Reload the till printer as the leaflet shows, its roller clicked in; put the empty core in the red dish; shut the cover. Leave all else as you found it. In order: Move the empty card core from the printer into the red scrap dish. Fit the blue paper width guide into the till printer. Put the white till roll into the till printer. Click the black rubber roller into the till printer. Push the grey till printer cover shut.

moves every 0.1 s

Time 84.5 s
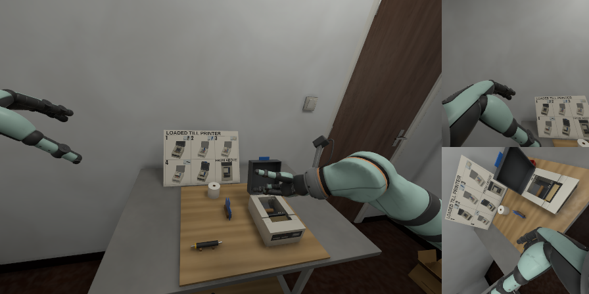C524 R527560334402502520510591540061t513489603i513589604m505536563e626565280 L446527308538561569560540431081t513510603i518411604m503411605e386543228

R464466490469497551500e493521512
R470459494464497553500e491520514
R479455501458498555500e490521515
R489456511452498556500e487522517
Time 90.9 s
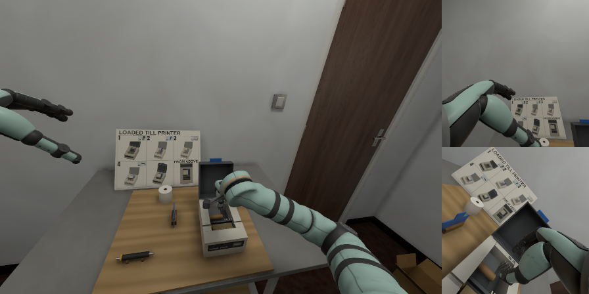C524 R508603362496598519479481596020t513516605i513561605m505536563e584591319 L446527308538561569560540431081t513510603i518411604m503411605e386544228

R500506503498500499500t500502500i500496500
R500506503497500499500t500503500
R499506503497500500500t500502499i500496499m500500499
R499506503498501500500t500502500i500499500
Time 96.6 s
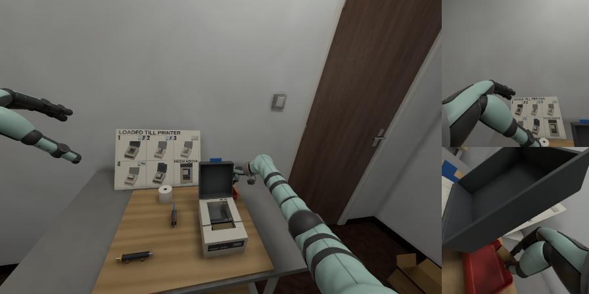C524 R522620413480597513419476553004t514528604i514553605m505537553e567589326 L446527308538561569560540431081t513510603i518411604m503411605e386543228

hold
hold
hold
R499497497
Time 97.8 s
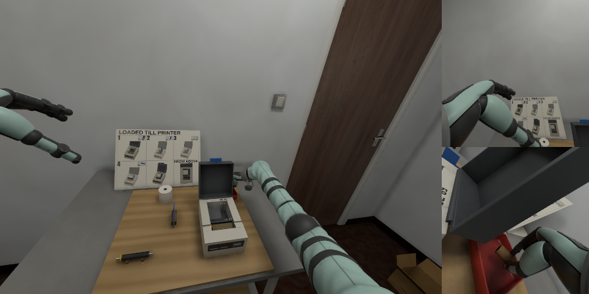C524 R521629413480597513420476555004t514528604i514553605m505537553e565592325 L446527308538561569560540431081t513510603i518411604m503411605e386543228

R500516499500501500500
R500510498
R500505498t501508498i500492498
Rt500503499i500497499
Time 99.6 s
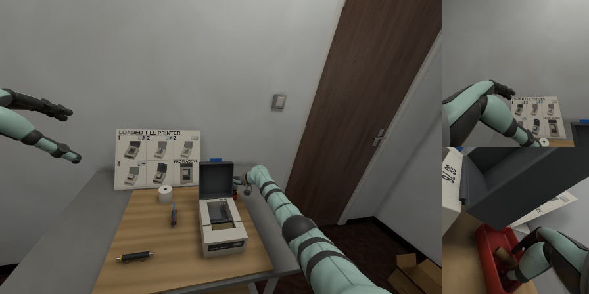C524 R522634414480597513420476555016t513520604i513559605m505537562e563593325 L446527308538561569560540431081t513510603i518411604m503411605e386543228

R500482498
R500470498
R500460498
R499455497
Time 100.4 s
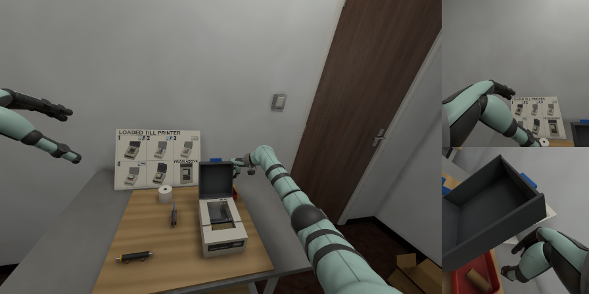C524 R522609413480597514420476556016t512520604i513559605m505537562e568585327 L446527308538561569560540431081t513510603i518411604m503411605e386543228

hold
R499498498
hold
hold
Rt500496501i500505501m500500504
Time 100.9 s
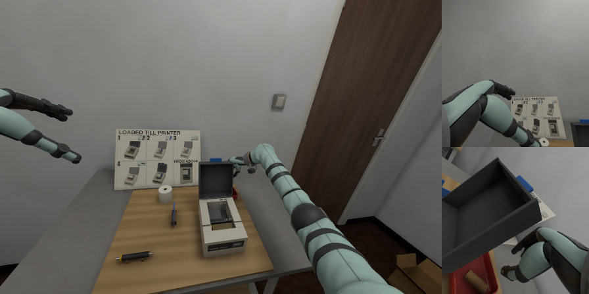C524 R521608413480597513420476555016t512519605i513560605m505537562e568585327 L446527308538561569560540431081t513510603i518411604m503411605e386543228

R500498498t500488501i501514501m499502517
Rt500478500i503523500m498520535
Rt500475498i503522498m498546537
Rt500481497i502516497m499545524
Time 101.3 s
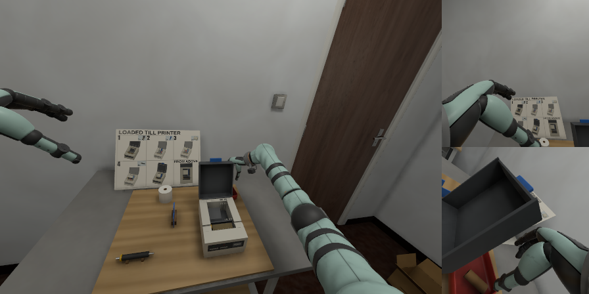C524 R521608413480597513420476555066t512496605i515584605m503565603e568585327 L446527308538561569560540431081t513510603i518411604m503411605e386543228

Ri503508498m500534507
Rm500516500
hold
hold
hold
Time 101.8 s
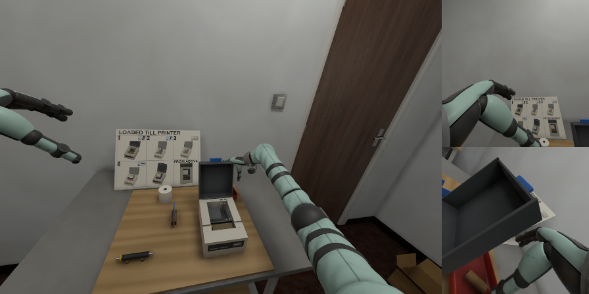C524 R522608413480597513420476555081t512490603i518590604m503589605e568585327 L446527308538561569560540431081t513510603i518411604m503411605e386543228

R508496495501498500500t500511502i500491501m500495500
R518495491502496499500t500517502i500485501m500489500
R530492481504493499500t500517501i500485501m500488500
R538490470505490498500t500512500i500488500m500488500
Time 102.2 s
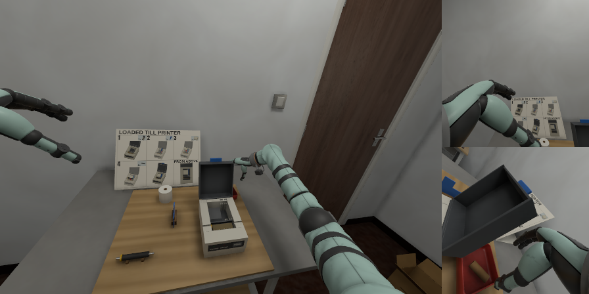C524 R529606409480597516417475550061t512504605i518576605m503580605e576587324 L446527308539561569560540431081t513510603i518411604m503411605e386543227

R535488458505489498500t500511500i500488500m500488500
R525488450505488498500t500505500i500495500m500488500
R506491446505487497500t500504500i500495500m500495500
R488494446505487497500t500503500m500495500
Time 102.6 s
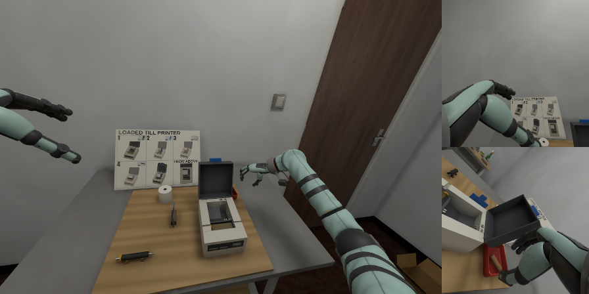C524 R539602390481596521409475532041t512513605i518566605m503567605e594591313 L446527308539561569560540431081t513510603i518411604m503411605e385544228

R470498452505487498500i500497500m500499500
R456502461505487498500t500501500i500499500m500498500e494514497
R446505470505487498500t501502500i500498500m500499500e481514507
R442506478505487498500t501500500i500499500m500498500e472512513
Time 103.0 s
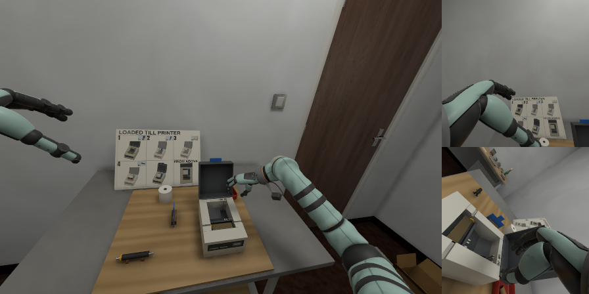C524 R522604373481595526404477513037t512515605i518563605m503565605e594596310 L446527308538561569560540431081t513510603i518411604m503411605e386544228

R440507483505488498500i500501500m500499500e465511516
R438507486505488498500i500501500e459510518
R438508490506487498500e454509518
R438508493506487498500e450507516
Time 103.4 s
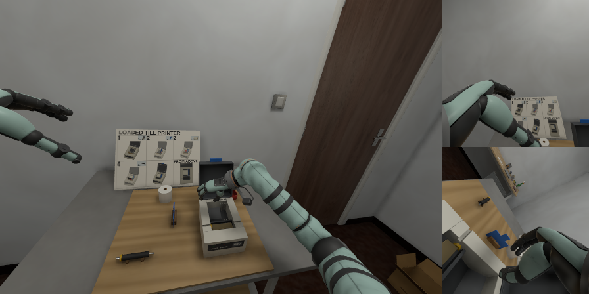C524 R496608368479593529402481493036t513515605i518564605m503564605e578600317 L446527308538561569560540431081t513510603i518411604m503411605e386543228

R439508495506488498500
R444507496506489498500
R457505496504492499500
R472502496503495500500
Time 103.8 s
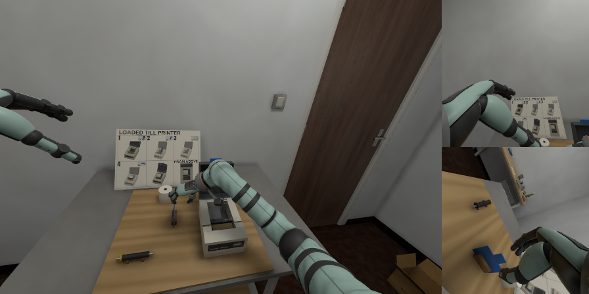C524 R473612367478592532404485476036t513515605i518564605m503564605e560601321 L446527308538561569560540431081t513510603i518411604m503411605e386543228

R487500497502497500500
hold
hold
hold
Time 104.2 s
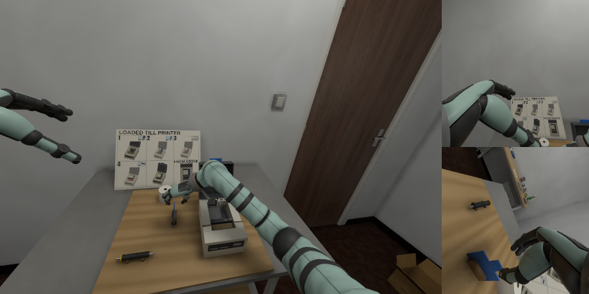C524 R470612366477591533405485474036t513515605i518564605m503564605e557601322 L446527308538561569560540431081t513510603i518411604m503411605e386543228

hold
hold
hold
R501499500
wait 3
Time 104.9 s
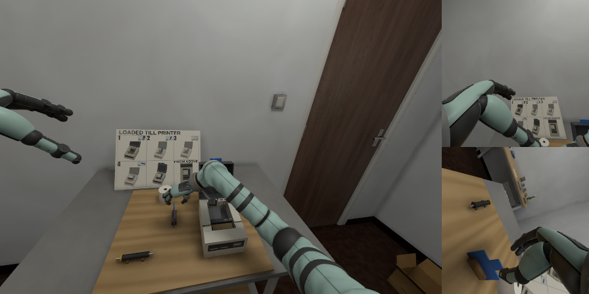C524 R470613367477591533405485474036t513515605i518564605m503564605e557601322 L446527308539561569560540431081t513510603i518411604m503411605e386543228

R499502501t500505500i500495500m500495500
R498507503
R496512504t499502500i500498500m500498500
R495516505t500514497i500492498m500496499
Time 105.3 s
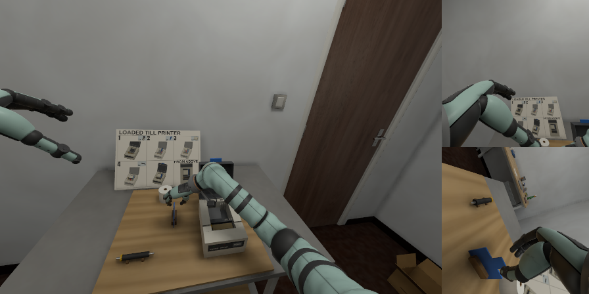C524 R469616368477591533405485473028t513519605i518560605m503560605e555602321 L446527308538561569560540431081t513510603i518411604m503411605e386543228

R495516506500501500500t500502500i500499500m500498500
R496514505t501512497i500492498m500495499
R497510503t500495501i500502501m500500501
R498506502
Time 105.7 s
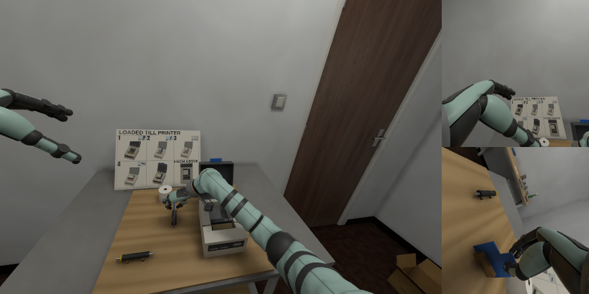C524 R467623371477592533405485474015t513527603i518554604m503556605e553604320 L446527308539561569560540431081t513510603i518411604m503411605e386543228

R499503500
R500500499
Rt500499500
Rt500503500i500497500m500496500
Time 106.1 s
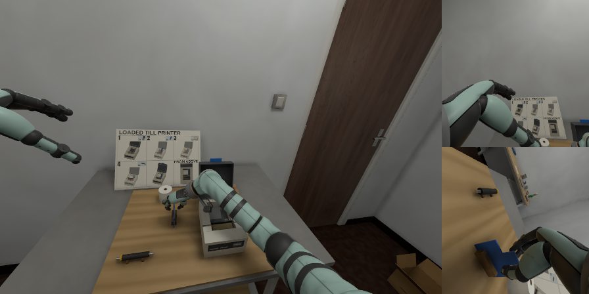C524 R467624371477591533404485474024t513521604i518558605m503558606e552604320 L446527308539561569560540431081t513510603i518411604m503411605e386543228

Rt500506500i500495500m500494500
Rt500505500i500494500m500494499
Rt500504500i500494500m500494499
Rt500504500i500494500m500494500
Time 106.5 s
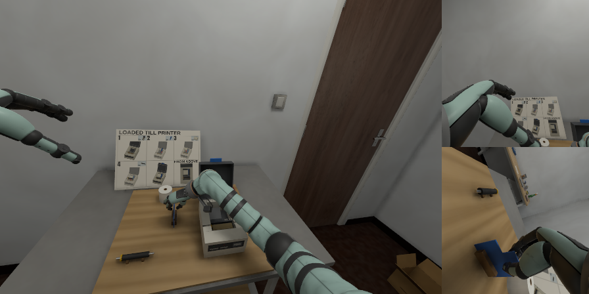C524 R467624371477591533404485474011t513526604i518551606m503550605e552604320 L446527308539561569560540431081t513510603i518411604m503411605e386543228

Rt500504500i500494500
Rt500504500i500494500m500495500
Rt500504500i500494500m500494500
Rt500505500
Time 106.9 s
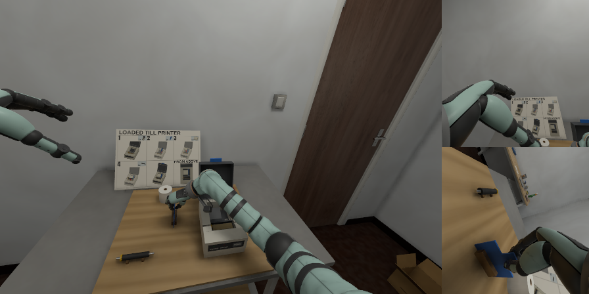C524 R467624371477591533404485474001t513530605i518544606m503544606e552604320 L446527308539561569560540431081t513510603i518411604m503411605e386543228

Rt500503500i500497499
Rt502520491i498486493m501493495
Rt505537476i497474484m501487491
Rt509546461i494467476m501482487
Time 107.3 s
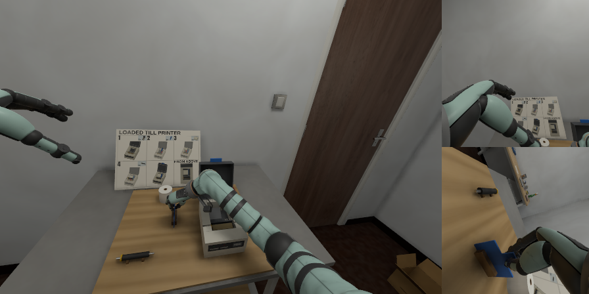C524 R467624371477591533404485474000t514533604i520542605m504543605e552604319 L446527308539561569560540431081t513510603i518411604m503411605e386543228

Ri492469477m501483488
Ri494466475m501481488
Rt509543463m501481487
Ri495465474
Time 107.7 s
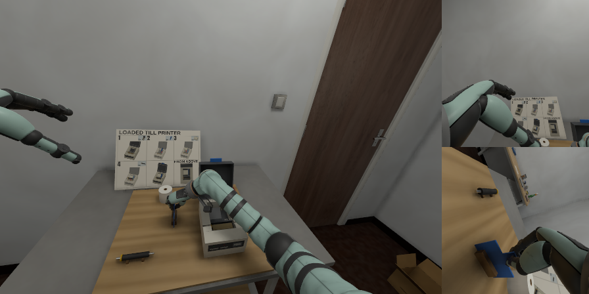C524 R467624371477591533405485474000t513534603i518543606m503543605e552604320 L446527308539561569560540431081t513510603i518411604m503411605e386543228

R501497499
R501491499
R501482499
R504472498501500498500
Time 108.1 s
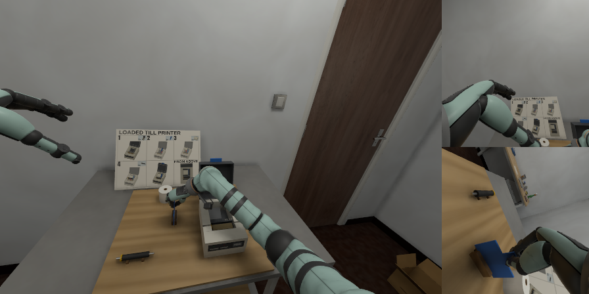C524 R467619371477592533404486474000t513534603i518542606m503543605e552603320 L446527308539561569560540431081t513510603i518411604m503411605e386543228

R509464497501500495500
R521465493502500489500e509478512
R534469489504500483500
R545474485505500477500
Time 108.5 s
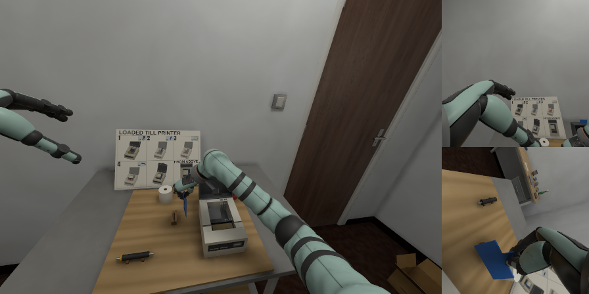C524 R479606368495592538404506474000t513534603i518542605m503543605e558594325 L446527308539561569560540431081t513510603i518411604m503411605e386543228

R551479483505500472500
R550489488505500471500
R543498496505500473500
R531505502503500480500
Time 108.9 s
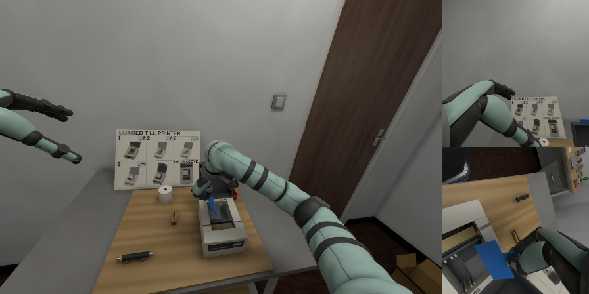C524 R499602365531584546414545476000t513534603i518542605m503543605e568579329 L446527308539561569560540431081t513510603i518411604m503411605e386544228

R519509505501500487500
R509506503501500493500
hold
R501498498500500499500
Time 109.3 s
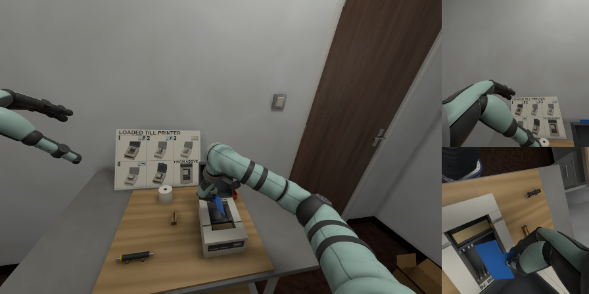C524 R503605366538580546418552477000t513534603i518542605m503543605e569577329 L446527308539561569560540431081t513510603i518411604m503411605e386544228

R500498498
R500499499
R501503500498500501500
R503507500497499501500
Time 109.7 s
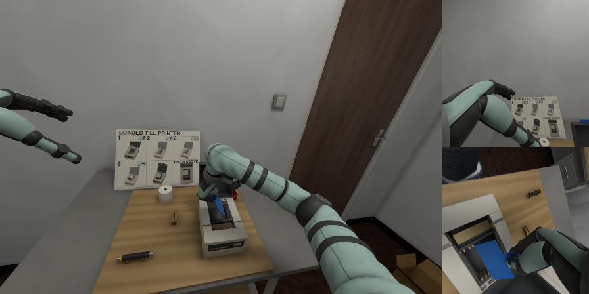C524 R503606367538581545418551476000t513534603i518542605m503543605e569578329 L446527308539561569560540431081t513510603i518411604m503411605e386544228

R504509500498499501500
R504509500
R503506501
R501502501
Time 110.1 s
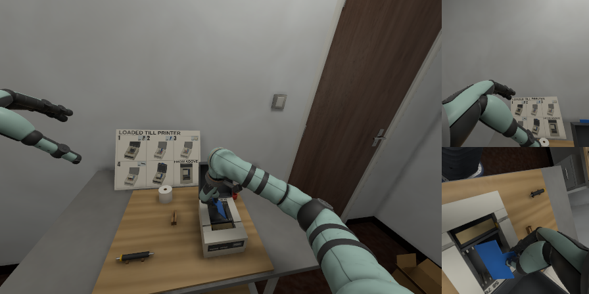C524 R505610367537582544418551474000t513534603i518542605m503543605e571580328 L446527308538561569560540431081t513510603i518411604m503411605e386544228

R500500500
hold
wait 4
R500499500
R500500501
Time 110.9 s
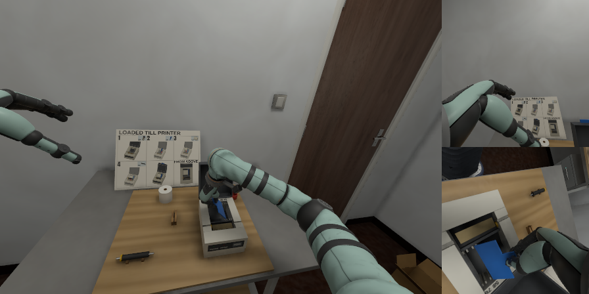C524 R505611368537582544418551474000t513534603i518542605m503543605e571581328 L446527308538561569560540431081t513510603i518411604m503411605e386544228

R500500501500500501500
R500501500
R501502499
R501502499
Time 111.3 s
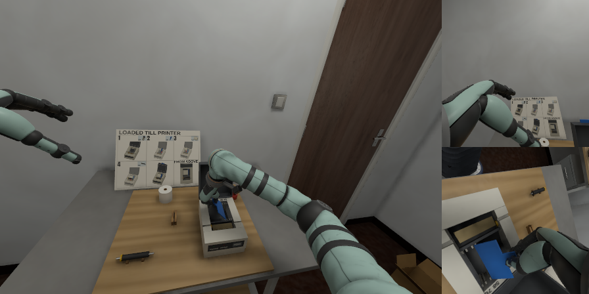C524 R505612368536582544417550474000t513534603i518542605m503543605e571582328 L446527308538561569560540431081t513510603i518411604m503411605e386544228

R501501499e498507499
R502500500500499503500e501508498
R504499501499500506500
R507497501498500511500
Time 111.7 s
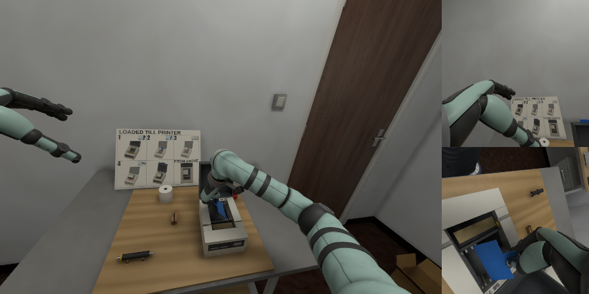C524 R506612368532584543415546474000t513534603i518542605m503543605e573583327 L446526308539561569560540431081t513510603i518411604m503411605e386543228

R509496502497500516500
R512496502496500518500
R513496502496500519500t510542465i496465473m502480486
R512498502496500520500
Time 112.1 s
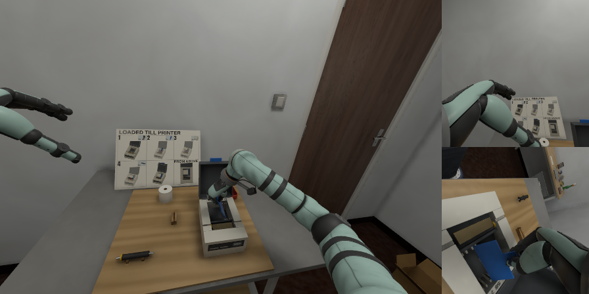C524 R508610369513591539407525472000t513534603i518542605m503543605e581587322 L446526308539561569560540431081t513510603i518411604m503411605e386543228

R513500502496500520500
R514501502496500519500
R513503502496500518500e507522483
R510503502497500514500
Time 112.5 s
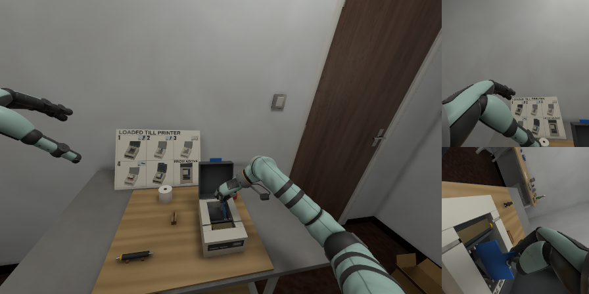C524 R513610370483593533405492471000t513534603i518542605m503543605e587596315 L446527308539561569560540431081t513510603i518411604m503411605e386544228

R507502501498500510500
R504499499499500505500
hold
hold
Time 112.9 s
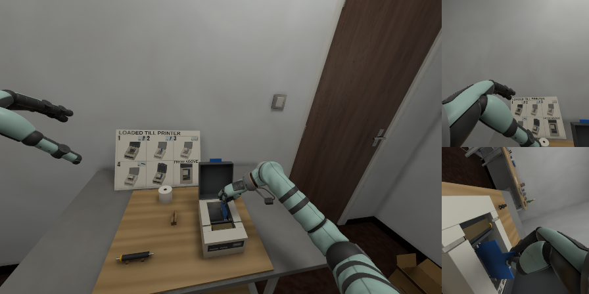C524 R515611370474592531406483471000t513534603i518542605m503543605e588599312 L446527308539561569560540431081t513510603i518411604m503411605e386544228

hold
hold
R500503499
R500508499
R500512498
